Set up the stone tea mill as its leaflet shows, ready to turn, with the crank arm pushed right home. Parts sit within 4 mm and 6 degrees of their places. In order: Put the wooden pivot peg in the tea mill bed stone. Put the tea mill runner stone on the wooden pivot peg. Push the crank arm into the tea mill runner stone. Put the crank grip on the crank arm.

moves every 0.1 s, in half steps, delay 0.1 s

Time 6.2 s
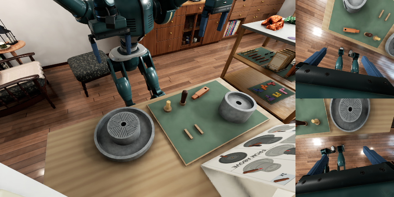C545 R467566369500600500416500446110e400502399 L568558407500600499416500446110e587516480

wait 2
R495498498500502500500
R487496493499504498500
R478496489499508498500
R470496486499510498500e477504512
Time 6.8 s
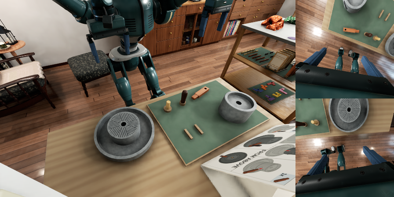C545 R465565367500600500414500449110e397503400 L568558407500600499416500446110e587516480

R463494485498514496500e470506516
R456492485498516496500e462512518
R448496482500518496500e457516518
R443498482501520493500e452522521
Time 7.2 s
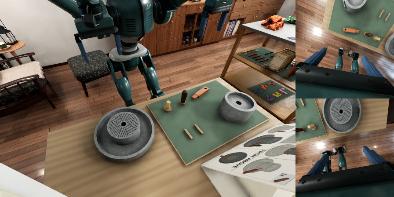C545 R455564364503600499409503459110e389506403 L568558407500600499416500446110e587516480

R440502484503520492500e450528521
R437506488503520492500e449534522
R439512491504522491500e449540520
R444520496508522489500e450548517
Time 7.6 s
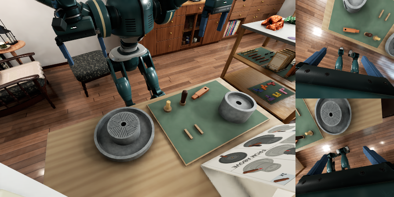C545 R442566362510599500404510474110e378513408 L568558407500600499416499446110e587516480

R449528497510518488500e453556513
R458534502511516487500
R467540506512514489500
R480546508514510488500e470570500
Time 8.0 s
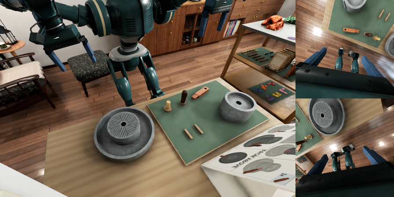C545 R433573362521598506403521488110e368526411 L568558407500600499416500446110e587516480

R492548511514506488500e478580489
R506550512516502487500e488580481
R521550514515498490500e497576477
R534546514513494491500e507572469
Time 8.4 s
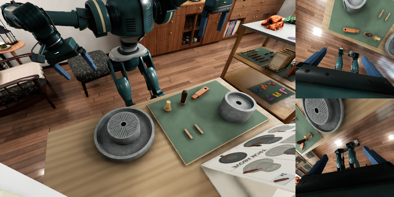C545 R434584365530594517405531492110e365543408 L568558407500600499416500446110e587516480

R543538509510490493500e515566465
R550530505505488493500e523558461
R556524503503488494500e531548459 Le500500500
R560516503501486497500e537536454
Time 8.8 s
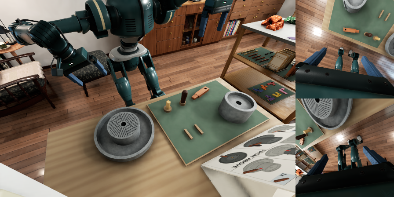C545 R445591366533591524408537487110e370556400 L568558407500600499416500446110e587516480

R564510502497482499500e544524450
R565508504496482502500e547516453
R561502504496482505500e550506453
R556498504492482506500e548498459
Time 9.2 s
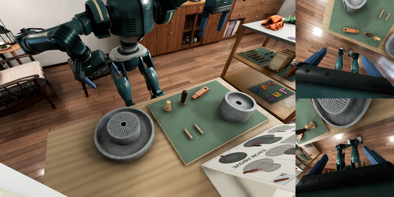C545 R459592367528592527410535473110e380560389 L568558407500600499416500446110e587516480

R554494504489482508500e549490461
R549492504487484509500e547478464
R544488502485486510500e549476468
R538486500485486510500e544472472
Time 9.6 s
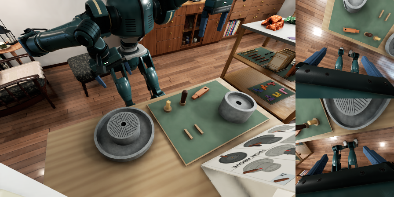C545 R469590367518596520412525460110e391556381 L569558407500600499416500446110e587516480

R533488499486488512500e541468479 Le501494502
R529488499486490512500e540466481
R523486497485490510500e536468486
R519484497487492509500e527468491
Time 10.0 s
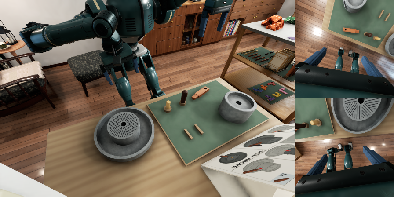C545 R476588367508599511414512450110e399549377 L569558407500600499416500446110e587516480

R514486497489494508500e528470492
R512490496489496508500e518476495
R509492495489496506500e514480497
R507492496493496504500e512484498
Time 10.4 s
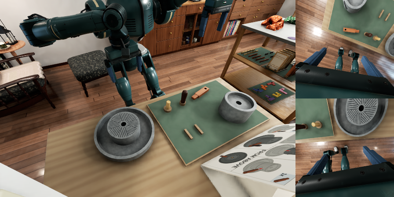C545 R478585366502600502416503446110e404543376 L568558407500600499416500446110e587515480

R504494498496498505500e506488499
hold
hold
R500500500
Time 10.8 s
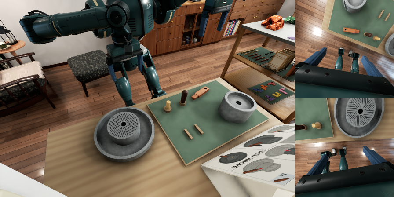C545 R479584366500600500416500445110e405542376 L568558407500600499416500446110e587515480

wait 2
B502501499
B509505495
B522511489
R503502496500500500500 B535518483
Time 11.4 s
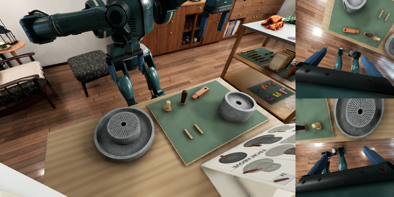C545 R480584365500600500416500446110e407542374 L570558405500600499415500447110e591515476

B545523479
B551525476
B552525476
R500500500 B548524477
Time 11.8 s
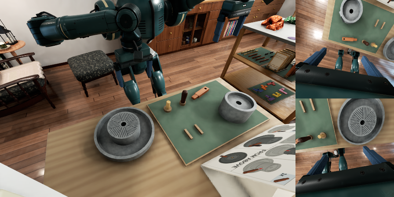C545 R491584352500600500412500452110e419542367 L583558387500600499412500452110e609515455

B539520481
B527514486
B514507493
hold
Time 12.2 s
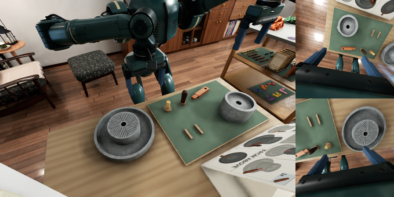C545 R499584343500600500410500456110e427542362 L593558372500600500410499457110e620516442

hold
hold
hold
hold
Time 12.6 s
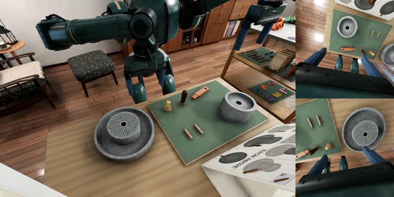C545 R498584343500600500410500456110e426542362 L592558372500600499410500457110e620515442

hold
R501502502500500500460
R511512508500500500460
R524524515500500500460
